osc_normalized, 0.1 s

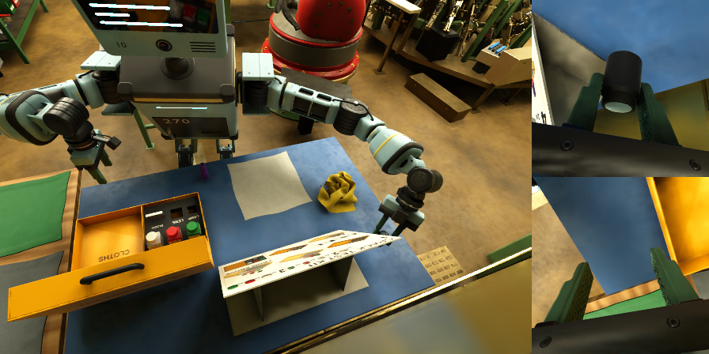R 363 -226 166, 1 0 -100, 100 8 1, 59. L 570 615 91, 40 -35 -84, 66 75 0, 35. Base. Camera 880 196 812, -60 8 -80, 6 100 6

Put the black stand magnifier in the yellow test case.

[0.000, 0.000, 0.000, 0.000, 0.000, 0.000, -0.08, -0.116, -0.038, 0.055, 0.000, 0.000, 0.000, 0.50, 0.000, 0.000, 0.000]
